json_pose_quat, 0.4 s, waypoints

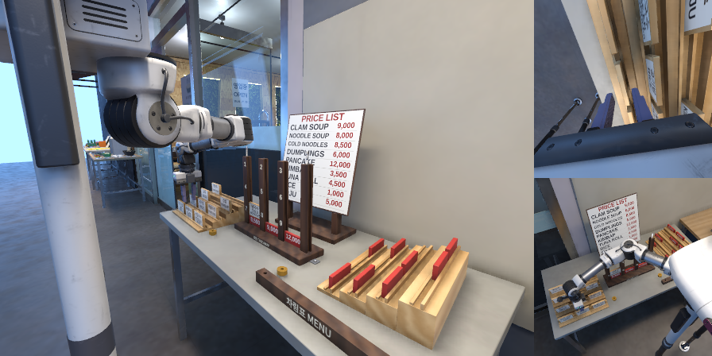R 498 534 104, 0 1 -100, 100 0 0, 31. Base. Camera 131 -537 391, 59 79 -18, 80 -60 -1
{"arm": {"position": [0.498, 0.534, 0.104], "rotation": [0.003, -0.706, -0.708, -0.003], "gripper": 0.031}, "base": [0.000, 0.000, 0.000]}

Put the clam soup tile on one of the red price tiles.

{"arm": {"position": [0.500, 0.538, 0.057], "rotation": [0.002, -0.704, -0.710, -0.007]}}
